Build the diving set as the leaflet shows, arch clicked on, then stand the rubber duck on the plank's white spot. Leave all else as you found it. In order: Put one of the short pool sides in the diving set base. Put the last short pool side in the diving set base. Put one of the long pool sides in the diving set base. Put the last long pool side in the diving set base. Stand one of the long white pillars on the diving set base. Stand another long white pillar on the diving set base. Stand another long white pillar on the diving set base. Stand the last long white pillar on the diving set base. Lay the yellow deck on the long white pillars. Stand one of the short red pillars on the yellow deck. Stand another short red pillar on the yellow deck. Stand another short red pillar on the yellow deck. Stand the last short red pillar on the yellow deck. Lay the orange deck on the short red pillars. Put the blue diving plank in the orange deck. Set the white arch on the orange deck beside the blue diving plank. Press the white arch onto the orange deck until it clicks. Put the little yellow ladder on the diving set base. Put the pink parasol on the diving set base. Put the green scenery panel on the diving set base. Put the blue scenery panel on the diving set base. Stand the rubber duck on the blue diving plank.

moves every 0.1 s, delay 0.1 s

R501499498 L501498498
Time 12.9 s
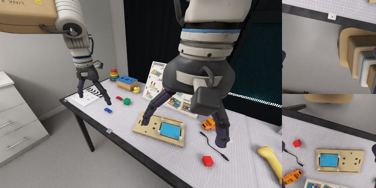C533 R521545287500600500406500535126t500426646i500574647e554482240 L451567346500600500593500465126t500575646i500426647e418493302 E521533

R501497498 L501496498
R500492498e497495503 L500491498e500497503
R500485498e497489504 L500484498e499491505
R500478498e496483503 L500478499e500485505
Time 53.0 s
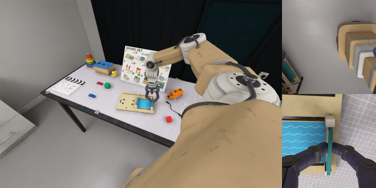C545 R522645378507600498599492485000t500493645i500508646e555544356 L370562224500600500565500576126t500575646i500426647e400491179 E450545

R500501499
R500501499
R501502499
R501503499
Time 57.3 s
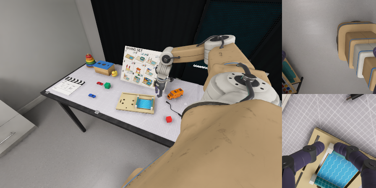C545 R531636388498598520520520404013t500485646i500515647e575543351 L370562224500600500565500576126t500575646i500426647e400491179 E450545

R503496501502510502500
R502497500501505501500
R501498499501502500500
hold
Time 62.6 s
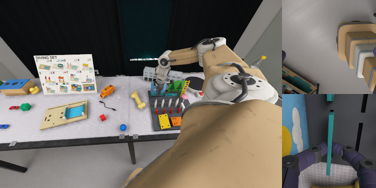C545 R533641394500598519501519402000t500493645i500509646e570546352 L370562224500600500565500576126t500575646i500426647e400491179 E450545

R501479482490515501500
R501481483490514501500
R502484485491512501500
R501487488493509500500
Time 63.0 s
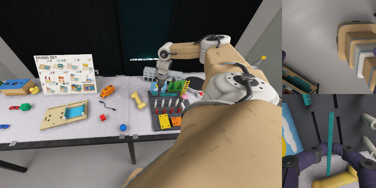C545 R534633388500600506481506402000t500493645i500509646e571543352 L370562224500600500565500576126t500575646i500426647e400491179 E450545

R501491491495506500500
R500495495
R500497497499501500500
hold
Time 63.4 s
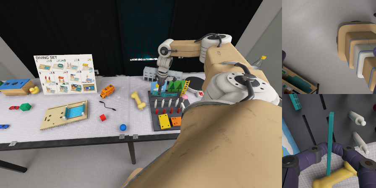C545 R534631385500600501474501403000t500493645i500509646e571542352 L370562224500600500565500576126t500575646i500426647e400491179 E450545

hold
hold
B504502506
B510506516
B518510528
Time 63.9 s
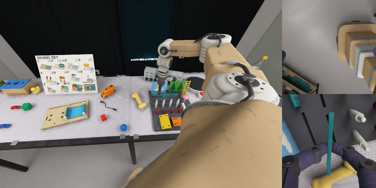C545 R533631385500600500474500403000t500493645i500509646e572542352 L370562224500600500565500576126t500575646i500426647e399491179 E450545

B525514539
B531518549
B536522558
B540524565
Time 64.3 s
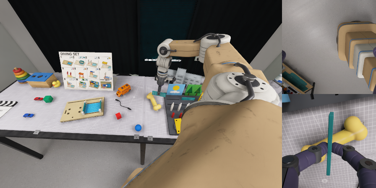C545 R533631385500600500474500403000t500493645i500509646e575542350 L369562224500600500565500576126t500575646i500426647e400491181 E450545

B542526569
B544527570
B543526569
B541525567
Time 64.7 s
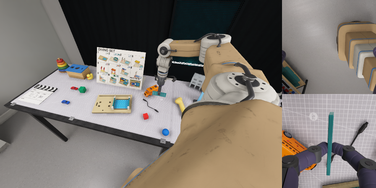C545 R534631385500600500474500403000t500493645i500509646e577542350 L370562224500600500565500576126t500575646i500426647e401491180 E450545

B539524563
B535521555
B529517547
B524514538
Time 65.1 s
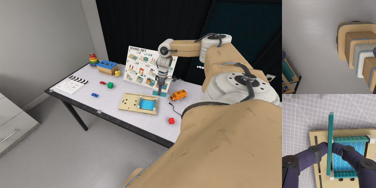C545 R534631385500600500474500403000t500493645i500509646e576542350 L370562224500600500565500576126t500575646i500426647e401491180 E450545

B516509525
B508505513
hold
hold
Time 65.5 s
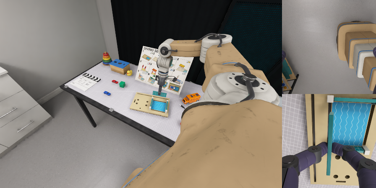C545 R535631384500600500474500403000t500493645i500509646e573542352 L371562224500600500565500576126t500575646i500426647e401491178 E450545

hold
hold
hold
L500499498
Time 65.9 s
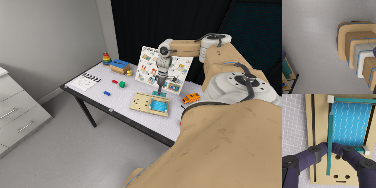C545 R534631385500600500474500403000t500493645i500509646e571542352 L370562224500600500565500576126t500575646i500426647e400491179 E450545

hold
hold
hold
R501500499
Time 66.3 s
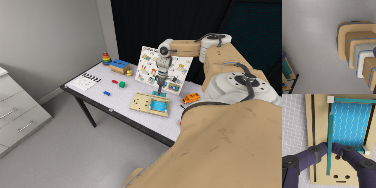C545 R534631385500600500474500403000t500493645i500509646e571542352 L370562224500600500565500576126t500575646i500426647e400491179 E450545

R504507498503500502500
R507515497505501503500
R507515497504501503500
R503512498
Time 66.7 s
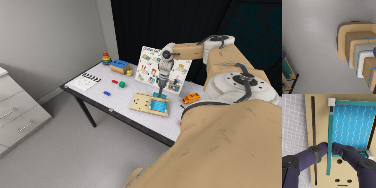C545 R536635384498600504473503404000t500493645i500509646e574543351 L370562224500600500565500576126t500575646i500426647e400491179 E450545

R500508498
R500505498
R500502499501500500500
hold
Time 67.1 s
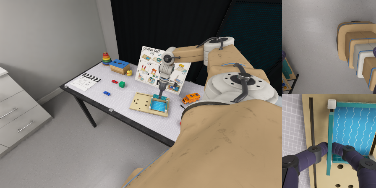C545 R536639384497600505473504404000t500493645i500509646e575544350 L370562224500600500565500576126t500575646i500426647e400491179 E450545

hold
Rt500529480i500456465
hold
R502498498
R503498498
R502500498
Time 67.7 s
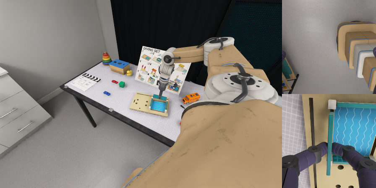C545 R536639384497600506473505404000t500493645i500508646e575544350 L370562224500600500565500576126t500575646i500426647e400491179 E450545

R501501498
R499503499500499498500
R498503499499499496500
R498504499499500496500
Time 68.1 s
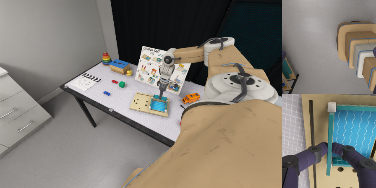C545 R537641384498600505474505404000t500493645i500509646e575545351 L370562224500600500565500576126t500575646i500426647e400491179 E450545

R499505499499501497500
R500506499500500498500
R500505498
R501503498
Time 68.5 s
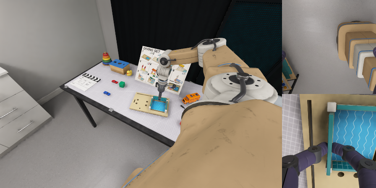C545 R536643384502600504473504404000t500493645i500509646e570546352 L370562224500600500565500576126t500575646i500426647e400491179 E450545

hold
R500498499
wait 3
R500499499
R500500499500501500500
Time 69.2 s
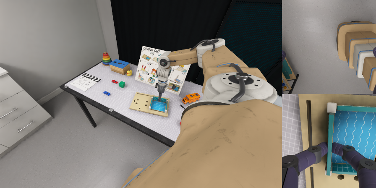C545 R536645384503600504474505404000t500493645i500509646e570547352 L370562224500600500565500576126t500575646i500426647e400491179 E450545

R499501499
R499501499
R500501499
R501502499
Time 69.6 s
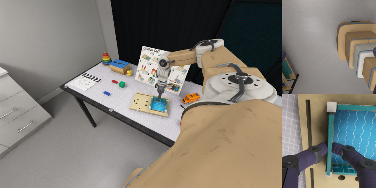C545 R536646384503600504473505404000t500493645i500509646e569547352 L370562224500600500565500576126t500575646i500426647e400491179 E450545

R500503498
R500503498
R499504499
R499506499
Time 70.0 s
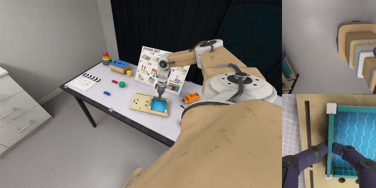C545 R536647385503600504473505404000t500493644i500509646e569548353 L370562224500600500565500576126t500575646i500426647e400491179 E450545

R500499499t500528482
Rt500530480i500457467
hold
hold
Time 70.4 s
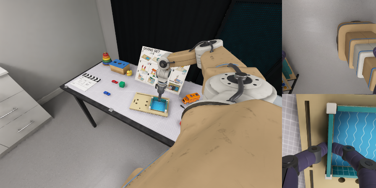C545 R536647385503600504473505404000t500493644i500508645e569548353 L370562225500600500565500576126t500575646i500426647e400491179 E450545

R499499499
hold
hold
R499496499
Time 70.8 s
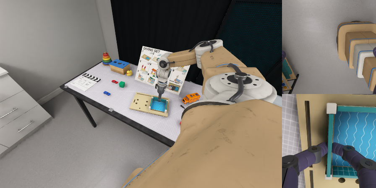C545 R536647385503600504473505404000t500493644i500508645e569548353 L370562225500600500565500576126t500575646i500426647e400491179 E450545

R499493499
R499490499499500499500
R500489499499500497500
hold
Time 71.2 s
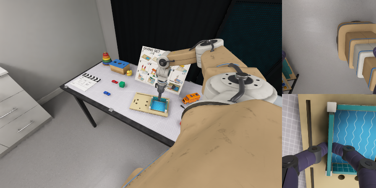C545 R536644384504600503473504404000t500493644i500508645e569547352 L370562224500600500565500576126t500575646i500426647e400491179 E450545

R500499499
R500502498
R500502498
hold
